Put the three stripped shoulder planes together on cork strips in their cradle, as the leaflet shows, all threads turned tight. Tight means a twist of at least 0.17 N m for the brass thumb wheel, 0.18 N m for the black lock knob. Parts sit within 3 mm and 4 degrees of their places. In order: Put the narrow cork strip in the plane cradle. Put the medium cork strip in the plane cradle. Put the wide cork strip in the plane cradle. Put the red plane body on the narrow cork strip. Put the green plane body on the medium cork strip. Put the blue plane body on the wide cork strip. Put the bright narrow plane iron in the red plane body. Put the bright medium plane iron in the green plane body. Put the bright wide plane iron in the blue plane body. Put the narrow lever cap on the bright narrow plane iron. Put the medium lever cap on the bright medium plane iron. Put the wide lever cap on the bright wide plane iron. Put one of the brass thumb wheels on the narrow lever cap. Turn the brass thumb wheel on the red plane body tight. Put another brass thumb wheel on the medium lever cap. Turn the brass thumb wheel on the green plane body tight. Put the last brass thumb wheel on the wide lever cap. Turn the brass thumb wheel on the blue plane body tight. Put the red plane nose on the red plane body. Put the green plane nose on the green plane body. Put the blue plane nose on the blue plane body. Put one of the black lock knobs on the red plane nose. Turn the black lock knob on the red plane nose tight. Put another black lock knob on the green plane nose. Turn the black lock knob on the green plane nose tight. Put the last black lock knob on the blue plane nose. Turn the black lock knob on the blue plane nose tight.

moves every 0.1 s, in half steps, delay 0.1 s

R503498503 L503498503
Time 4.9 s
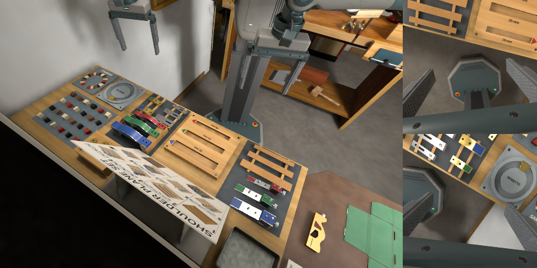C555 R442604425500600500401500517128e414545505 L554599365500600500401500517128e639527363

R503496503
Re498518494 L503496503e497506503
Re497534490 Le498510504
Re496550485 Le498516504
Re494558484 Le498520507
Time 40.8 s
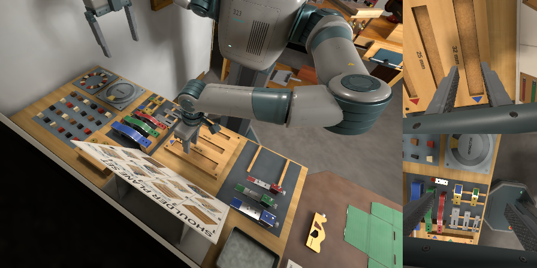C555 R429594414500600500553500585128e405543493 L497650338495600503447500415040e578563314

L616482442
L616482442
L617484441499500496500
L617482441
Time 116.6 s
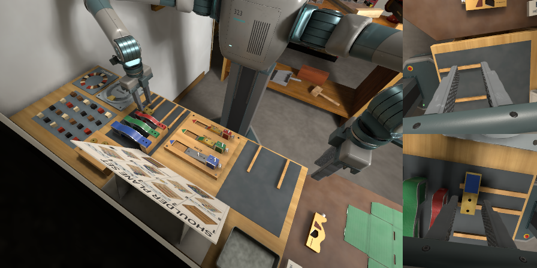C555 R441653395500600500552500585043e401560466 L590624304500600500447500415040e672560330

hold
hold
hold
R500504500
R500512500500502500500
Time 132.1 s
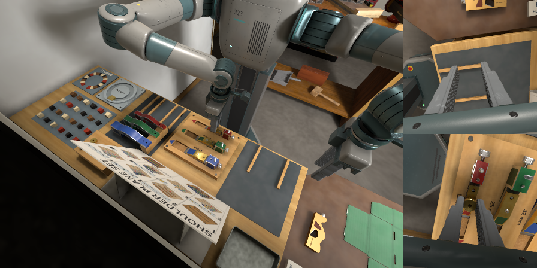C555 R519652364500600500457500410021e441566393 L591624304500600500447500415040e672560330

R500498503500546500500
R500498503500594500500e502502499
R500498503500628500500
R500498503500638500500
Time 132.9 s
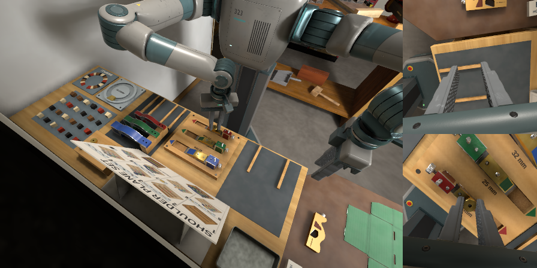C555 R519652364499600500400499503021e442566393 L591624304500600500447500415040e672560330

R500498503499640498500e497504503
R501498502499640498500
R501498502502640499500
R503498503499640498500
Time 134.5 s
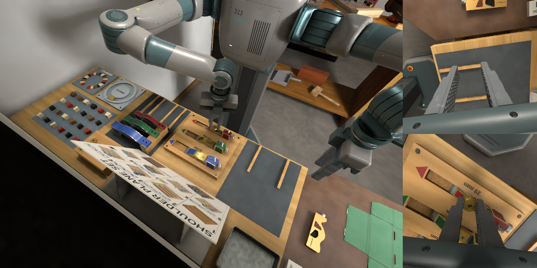C555 R519652365500600501597500477021e441570393 L591624304500600500447500415040e672560330

R500500500498642501500e502506499
R501500502498640501500
R500500500500640500500
R500498500500632500500
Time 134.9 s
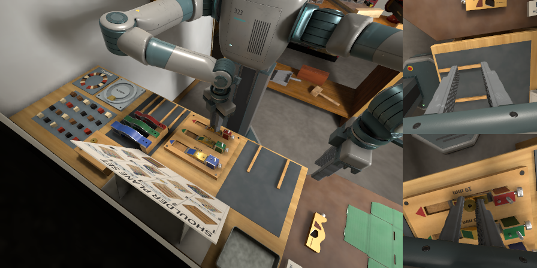C555 R519652364500600500548500412021e441571393 L591624304500600500447500415040e672560330

R500498500500594500500
R500498503500550500500
hold
hold
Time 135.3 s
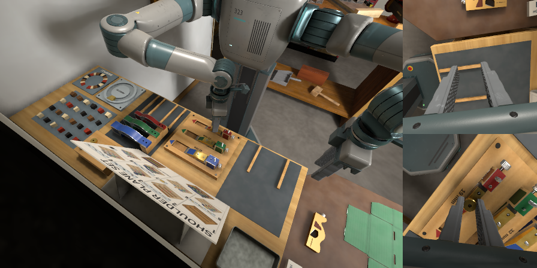C555 R519652364500600500498500400021e440573393 L591624304500600500447500415040e672560330

hold
R500500503500500500510
hold
hold
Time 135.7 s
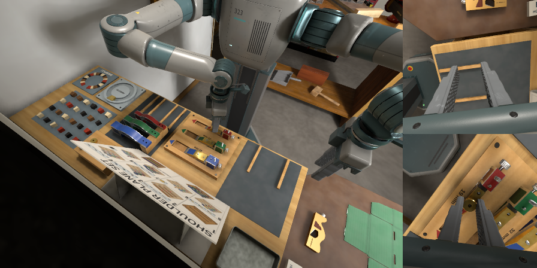C555 R519652364500600500497500400032e440573393 L591624304500600500447500415040e672559330

hold
R500498503500492500500
R500498503498454501500e500492500
R500498503498408501500
R500498503500374500500
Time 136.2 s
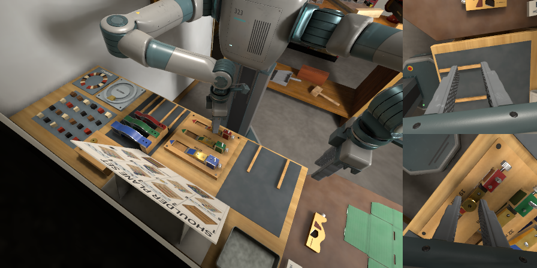C555 R519652364500600500505500400031e440573393 L591624304500600500447500415040e672560330

R500498503500362500500e502488499
R498498501499360498500
R498498501499358498500
R500498503500358500500
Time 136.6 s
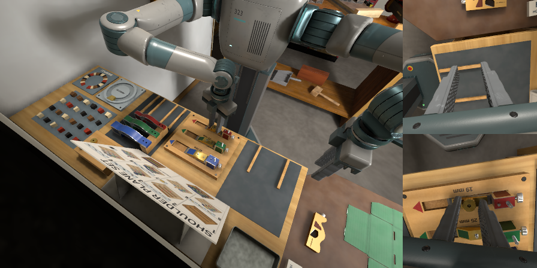C555 R519652364500600500573500432031e441571393 L591624304500600500447500415040e672560330

R500498503500358500500
R500498503500358500500e502492499
R500498503499358498500
R500498503499358498500
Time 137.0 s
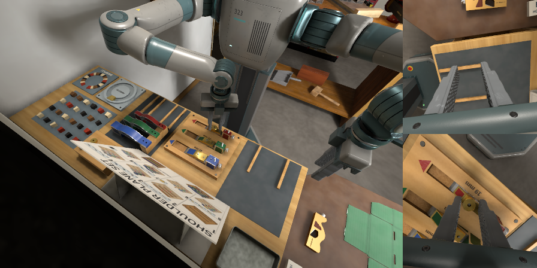C555 R519652364500600500600500509031e441570393 L591624304500600500447500415040e672560330

R500498503499358498500
R498498501500358500500e502492499
R498498501500358500500
R500498503500358500500
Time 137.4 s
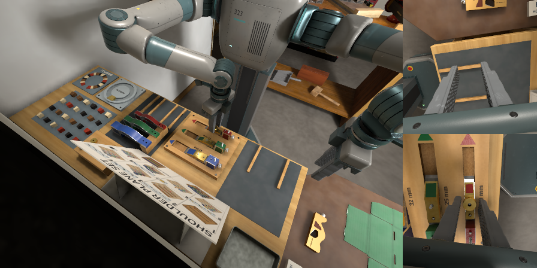C555 R519652364500600500559500581031e441569393 L591624304500600500447500415040e672560330

R500498503500358500500
R500498503500358500500e502492499
R500500503500358500500
R500500503500358500500
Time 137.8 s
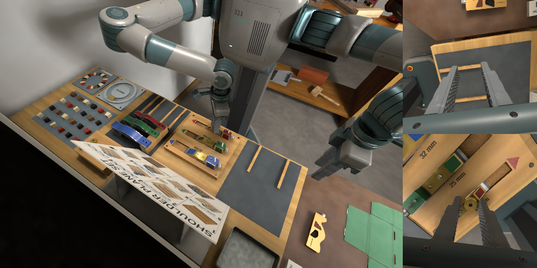C555 R519652364500600500478500598031e441568393 L591624304500600500447500415040e672560330

R500498503499358498500
R500498503499358498500e498498501
R500498503500358500500
R500498503500358500500
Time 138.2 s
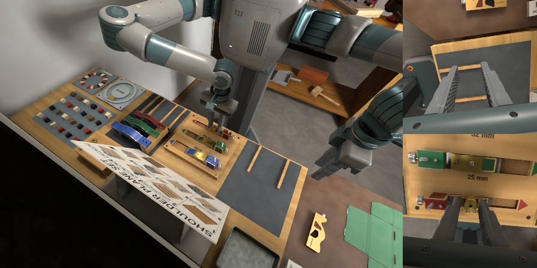C555 R519652364500600500413500549031e441567393 L591624304500600500447500415040e672560330

R500498503500358500500
R500498503500360500500e502494499
R500498503498366501500
R500498503498406501500
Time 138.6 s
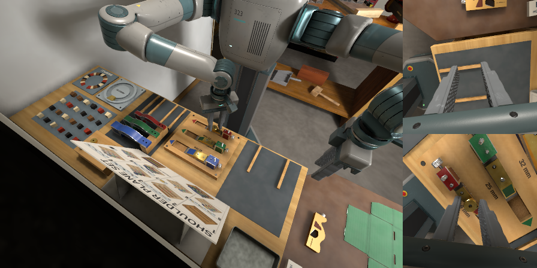C555 R519652364500600501406500467031e441566393 L591624304500600500447500415040e672560330

R500498503500450500500
hold
hold
hold
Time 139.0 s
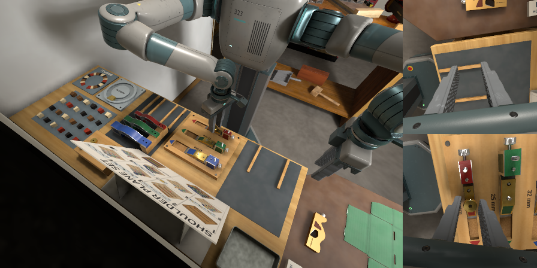C555 R519652364500600500427500431031e442566392 L591624304500600500447500415040e672560330

R498498504497500500469
hold
hold
R500500503500500500500
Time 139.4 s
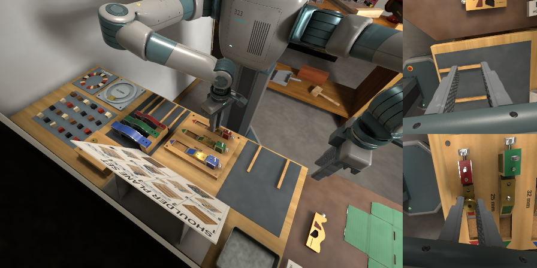C555 R519652364500600500427500431022e441566393 L591624304500600500447500415040e672560330

R500500503500508500500
R500500503500548500500
R500500503500592500500
R500500503500626500500e502500499
